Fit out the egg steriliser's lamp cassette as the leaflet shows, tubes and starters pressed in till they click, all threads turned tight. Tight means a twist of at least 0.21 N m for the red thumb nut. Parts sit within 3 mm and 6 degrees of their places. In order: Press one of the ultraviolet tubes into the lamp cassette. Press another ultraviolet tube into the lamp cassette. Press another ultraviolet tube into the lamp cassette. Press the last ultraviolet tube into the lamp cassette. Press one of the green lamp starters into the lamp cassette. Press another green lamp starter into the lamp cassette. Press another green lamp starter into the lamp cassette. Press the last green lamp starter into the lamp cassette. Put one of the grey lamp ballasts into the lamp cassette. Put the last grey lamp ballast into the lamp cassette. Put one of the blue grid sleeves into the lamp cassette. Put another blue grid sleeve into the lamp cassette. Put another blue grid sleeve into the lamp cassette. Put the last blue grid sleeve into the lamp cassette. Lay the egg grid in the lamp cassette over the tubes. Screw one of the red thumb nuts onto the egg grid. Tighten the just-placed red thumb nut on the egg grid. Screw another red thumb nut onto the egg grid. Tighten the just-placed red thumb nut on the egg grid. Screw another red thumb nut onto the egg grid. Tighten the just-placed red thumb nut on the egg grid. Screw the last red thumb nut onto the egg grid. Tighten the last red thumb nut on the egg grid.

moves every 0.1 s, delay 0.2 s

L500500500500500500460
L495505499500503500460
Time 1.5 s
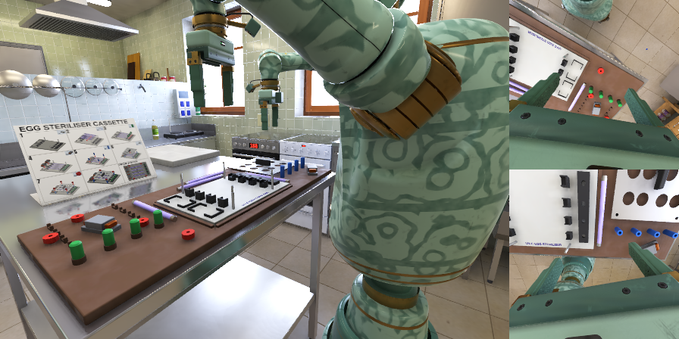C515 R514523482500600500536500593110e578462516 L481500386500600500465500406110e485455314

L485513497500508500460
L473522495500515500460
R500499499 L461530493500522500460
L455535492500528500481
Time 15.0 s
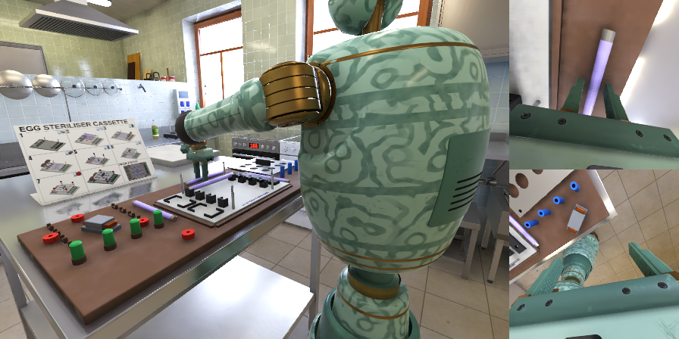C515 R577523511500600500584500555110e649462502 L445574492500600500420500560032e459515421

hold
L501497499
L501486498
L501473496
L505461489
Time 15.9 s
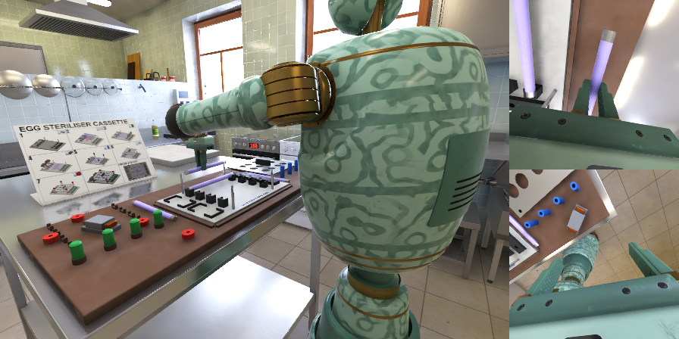C515 R577523511500600500584500555110e649462502 L447559488499600501420499560014e454509415

L527486443
L528497442
L526504446
L521508457
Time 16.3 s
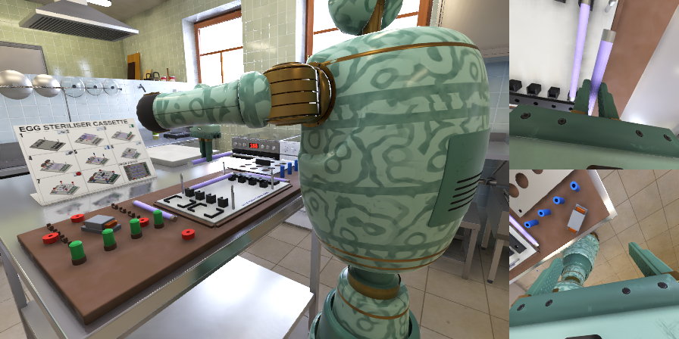C515 R577523511500600500584500555110e649462502 L458548469499600502420498560014e444503398

L515509470
L508507484
hold
hold
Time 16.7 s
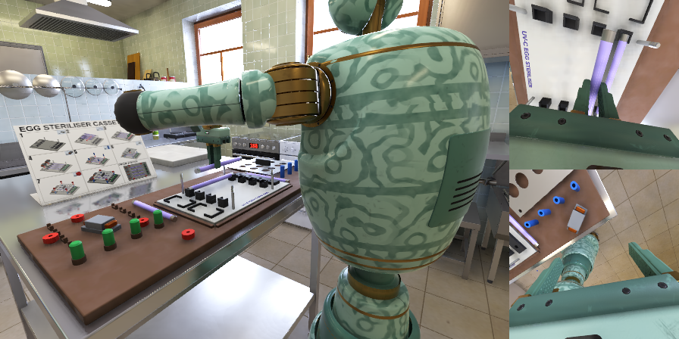C515 R577523511500600500584500555110e649462502 L467551450499600501420499560014e440503383

hold
L501510500
L501521500
L501527500
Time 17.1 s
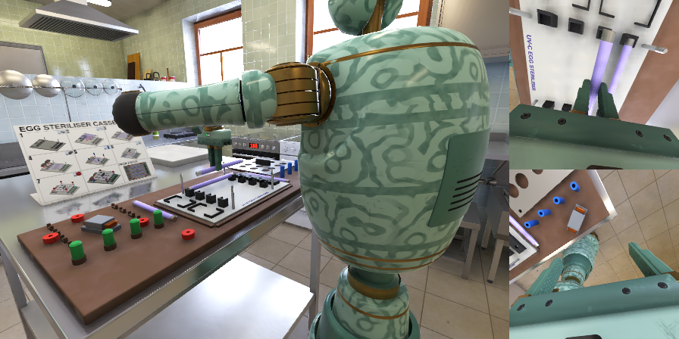C515 R577523511500600500584500555110e649462502 L468552450500600500420500560014e440503383

L500526500
L500520500
L500514499
L501511499
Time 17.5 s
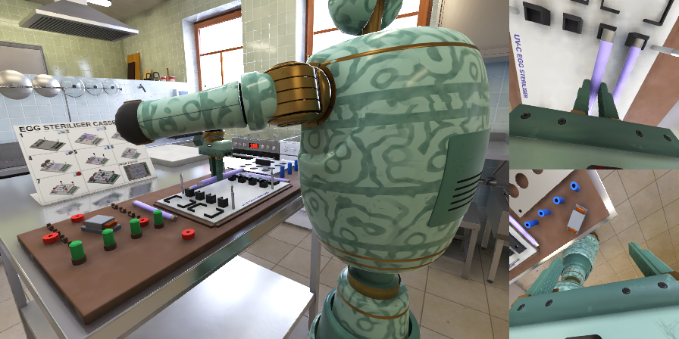C515 R577523511500600500584500555110e649462502 L468562450500600500420500560014e441509383

L501511499
L500511500
L500511500500500500500
hold
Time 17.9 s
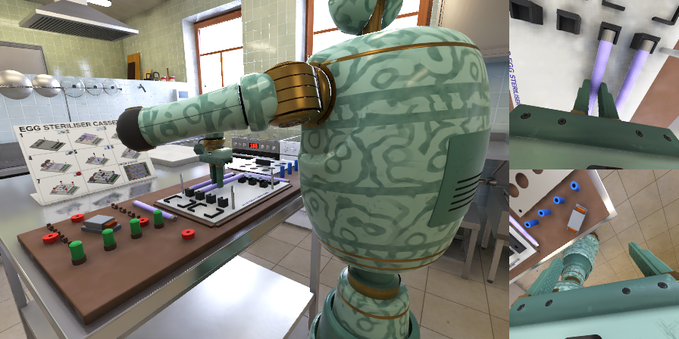C515 R577523511500600500584500555110e649462502 L468567450500600500420499560015e442512383

hold
hold
hold
L501506500
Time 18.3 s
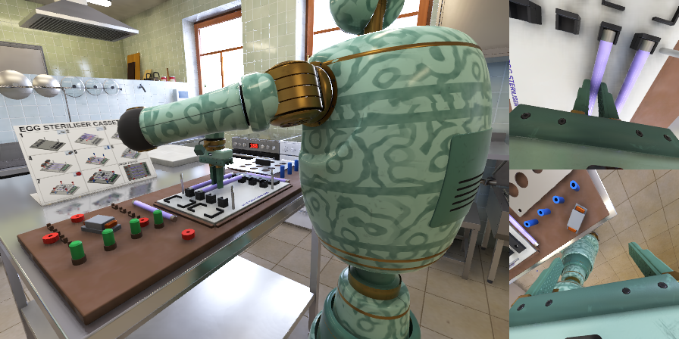C515 R577523511500600500584500555110e649462502 L468567450499600501420499559014e442512383

L501501500
L501498500
L501497500
hold
hold
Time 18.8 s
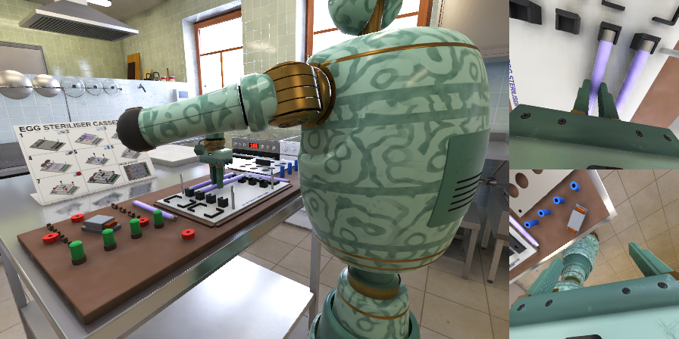C515 R576523511500600500584500555110e649462502 L468567450499600501420499559014e441512383

L501497501500500499519
L501496501
L500496500
L499495499500499500500
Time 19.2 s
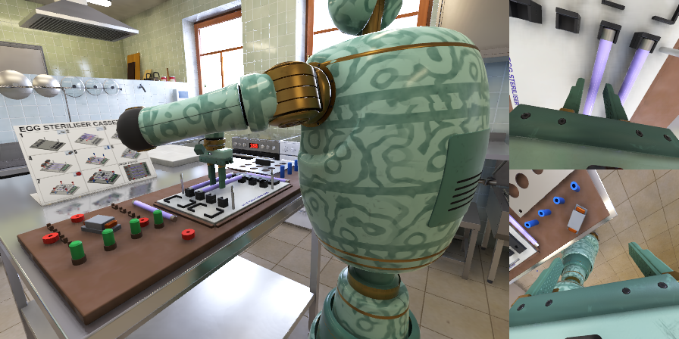C515 R577523511500600500584500555110e649462502 L468566450500600501420499559033e441511383

L499486499500497500500
L497476499500494500500
L489467498500486500500
L479465496500477500500
